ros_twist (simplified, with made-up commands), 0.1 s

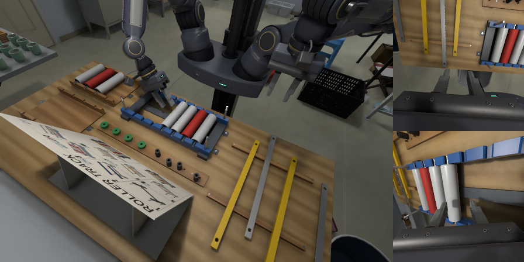R 451 -65 872, 1 57 -82, 2 -82 -57, 47. L 405 297 1060, 0 -1 -100, 2 -100 1, 36. Camera 878 279 1372, -57 -27 -77, -50 86 7

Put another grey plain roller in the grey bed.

right_twist: {linear: {x: -0.001, y: -0.218, z: 0.062}, angular: {x: -0.19, y: 0.00, z: -0.01}}
right_gripper: {position: 0.050}
left_twist: {linear: {x: 0.000, y: 0.000, z: 0.000}, angular: {x: 0.00, y: 0.00, z: 0.00}}
left_gripper: {position: 0.036}
